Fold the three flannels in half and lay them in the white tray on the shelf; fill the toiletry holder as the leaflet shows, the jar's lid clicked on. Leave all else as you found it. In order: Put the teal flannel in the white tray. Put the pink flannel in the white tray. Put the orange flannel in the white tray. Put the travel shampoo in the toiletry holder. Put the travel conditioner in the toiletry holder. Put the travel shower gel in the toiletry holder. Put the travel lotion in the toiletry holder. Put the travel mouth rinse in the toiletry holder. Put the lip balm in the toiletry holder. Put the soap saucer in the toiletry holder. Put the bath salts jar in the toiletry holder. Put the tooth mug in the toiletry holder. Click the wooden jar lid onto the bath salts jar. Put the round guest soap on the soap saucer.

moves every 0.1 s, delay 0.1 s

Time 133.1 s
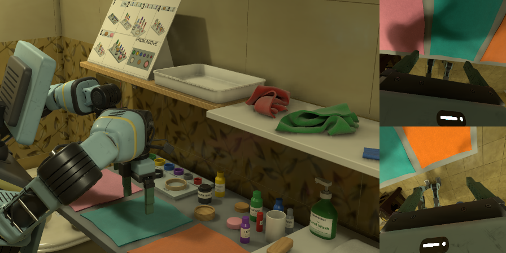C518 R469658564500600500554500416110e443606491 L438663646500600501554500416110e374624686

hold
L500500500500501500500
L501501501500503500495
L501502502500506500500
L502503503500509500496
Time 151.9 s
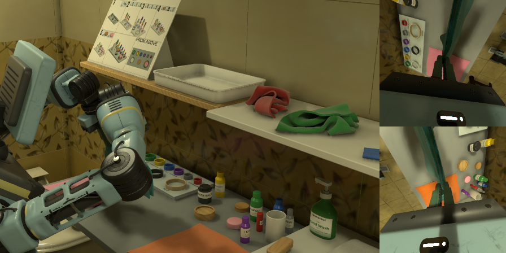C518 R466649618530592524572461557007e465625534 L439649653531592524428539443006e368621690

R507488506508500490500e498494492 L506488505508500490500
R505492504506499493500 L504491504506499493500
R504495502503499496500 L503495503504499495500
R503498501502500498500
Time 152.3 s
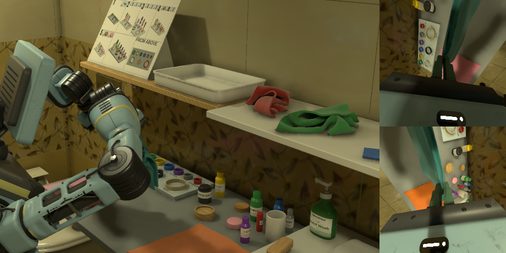C518 R469644620543583535565445552007e465623531 L442644655543584534435555448005e366618689

R501499501
R500500500500500499500
hold
hold
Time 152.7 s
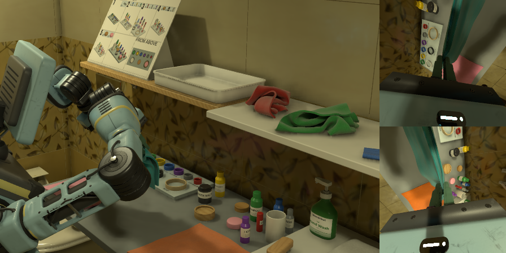C518 R469643621544582536564443551007e465623531 L442643655545582536436557448005e366618689

L500499500
R500496500e501501503 L499496500e502502501
R500491500e503502505 L499491500e505503502
R500486500e503499506 L499487500e506500501
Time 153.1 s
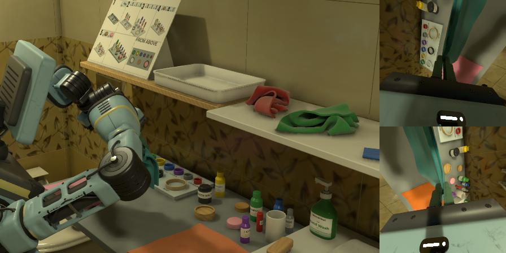C518 R469643621544582536564443552007e465623531 L442642655545582536436557448005e366618689

R500482499e501494505 L500482500e505494500
R500478499e500490505 L500478500501500499500e504490499
R500474500500501499500e499488506 L499474500e504487498
R500474500e499486505 L499474500e503486497
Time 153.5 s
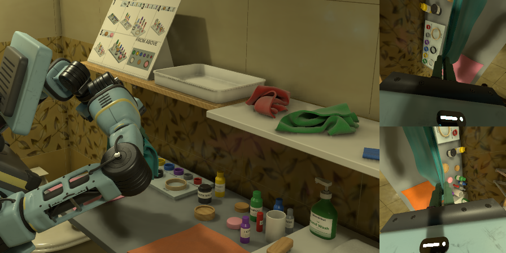C518 R469634621544582536564443552007e465621533 L442634655545582536436558449005e368616689

R500475500501500499500e498485503 L500475500e502485497
R501479500e499486502 L500479500e501486498
R501481500e499485502 L500481500e501486498
R500479500e498484502 L500479500e501484498
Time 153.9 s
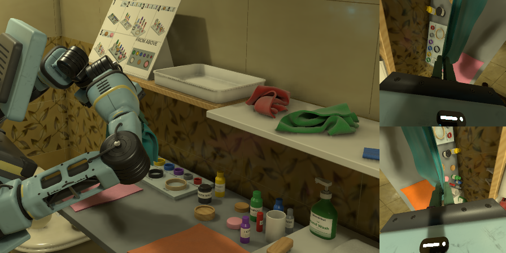C518 R469623621545582537564442551007e465614535 L441623655545582536436558449005e369609688

R500478499e498483502 L500478500e500483498
R500477499e497482502 L500477500e500483498
R500479500e497483502 L500479500e499484498
R500483500e498485501 L499483501e499485499
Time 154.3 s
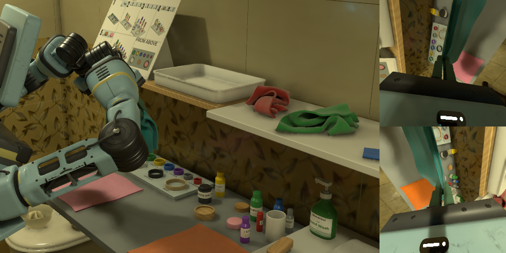C518 R469614620545581537564442551007e464607536 L442613655545582536437558449005e370602686

R500480500e497483501 L499480501e499483498
R500478499500500499500e497482501 L500479500e499483497
R500479499e497483501 L500479499501500499500e499483497
R500479500e496481500 L499478500e498482497
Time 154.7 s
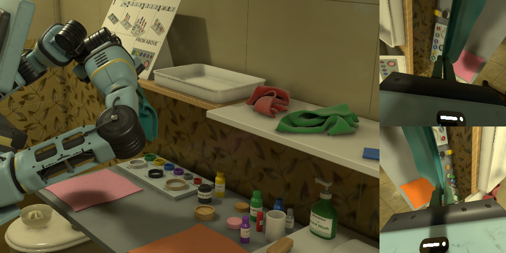C518 R469605620545581537563442551007e463599537 L441605655545582536436558449005e369594685

R500479500e496481500 L499479500e498482497
R500479500e495482500 L500480500e498482496
R500478500e494481499 L500478500e497481495
R500481500e494483499 L500481500e496483495
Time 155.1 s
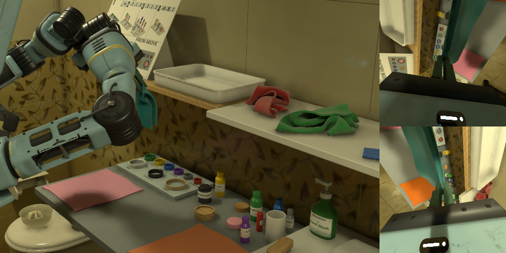C518 R469595620545581537563442551007e461591537 L441595655546581537437559449005e369586684

R501485500e494485498 L500485501500500500500e496485496
R501488500e494488498 L501488501e496488496
R502496501e495495500 L502495501500500501500e498495496
R502499501500500501500e497500502 L502499502500500501500e500501497
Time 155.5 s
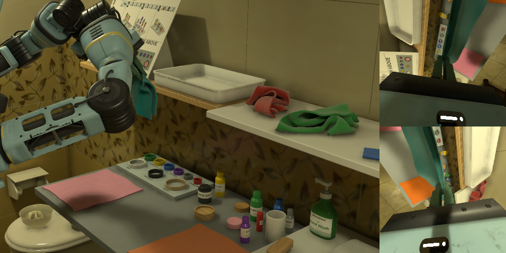C518 R469588620545581536563442551007e458584537 L441588655545581536437558449005e367580682

R502503501e499504502 L501503501e501505500
hold
hold
hold
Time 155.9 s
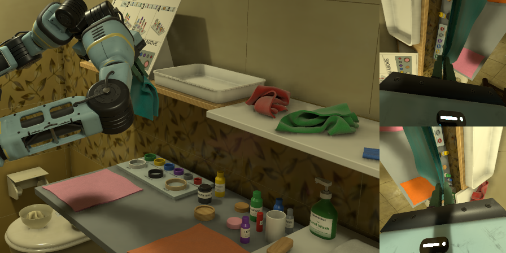C518 R470589621544582536564443552007e457585537 L442589655544582536436557449005e367581681

L499498500
hold
hold
hold
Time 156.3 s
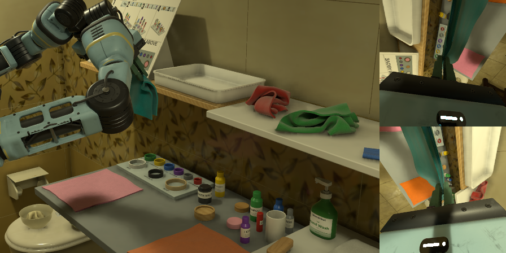C518 R469589621544582536564443551007e457585537 L442589655544582536436557449005e367581681

hold
R500499499
L500499500
hold
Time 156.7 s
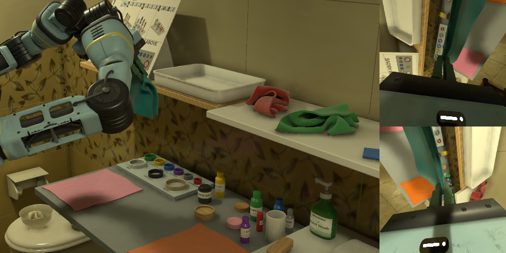C518 R469588621544582536564443551007e457585537 L442589655544582536436557449005e367581681

hold
hold
hold
hold
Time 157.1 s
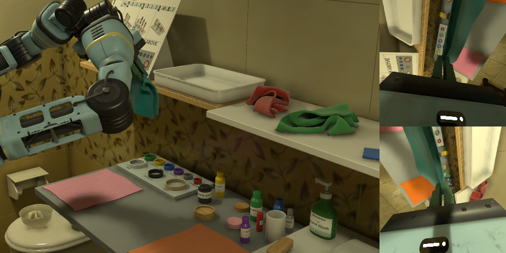C518 R469588621544582536564443551007e457585537 L442588655544582536436557449005e367581681

hold
hold
hold
hold
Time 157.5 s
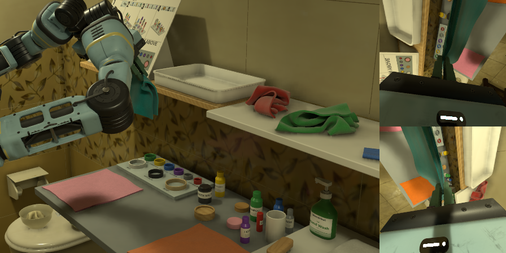C518 R469588621544582536564443551007e457585537 L442588655544582536436557449005e367581681

hold
hold
hold
hold
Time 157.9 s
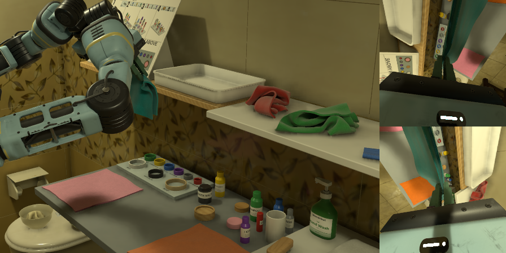C518 R469588621544582536564443551007e457585537 L442588655544582536436557449005e367581681

hold
hold
hold
hold
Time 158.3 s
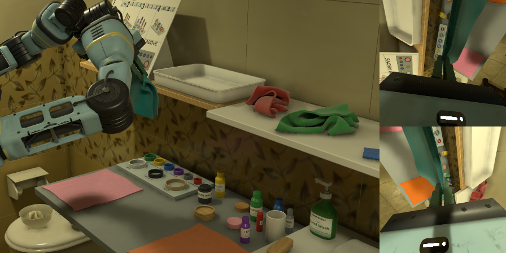C518 R469588621544582536564443551007e457585537 L442588655545582536436557449005e367581681

hold
hold
hold
hold
hold
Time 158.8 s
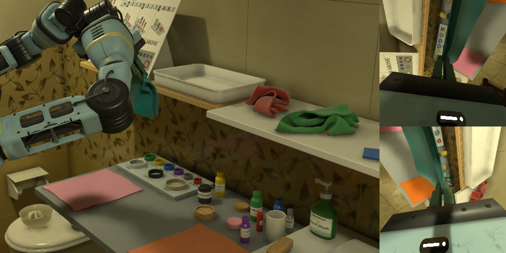C518 R469588621544582536564443551007e457585537 L442588655545582536436557449005e367581681

R501494501500501498500 L502494502501501498500
R503488503502502497500e497487500 L504488505502501497500e494489501
R505479506504502495500e495480498 L507479509504502495500e489478501
R507470508505503492500e493479502 L510471512505503493500e486473500
